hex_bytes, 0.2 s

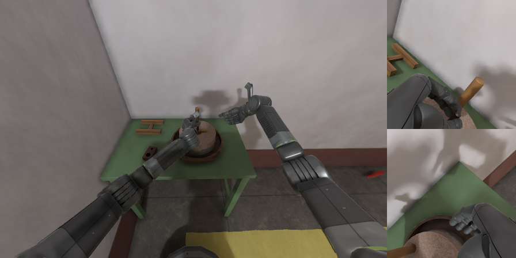R 178 445 618, -82 52 24, 55 60 58, 76, tips 15 1 124, 21 92 126, 4 92 125, -13 92 122, -27 93 108. L 26 476 603, 59 43 69, 77 -3 -64, 7, tips 16 -35 125, 25 -57 126, 6 -58 125, -10 -43 56, -22 -42 51. Base. Camera 656, 1 66 75, 100 -1 0

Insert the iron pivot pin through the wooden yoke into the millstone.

8008008008008008003588008008008008008008008008008008008008008008007337FA86B7F480D7E3FFF800800800800800800800800800800800800800800800800800800
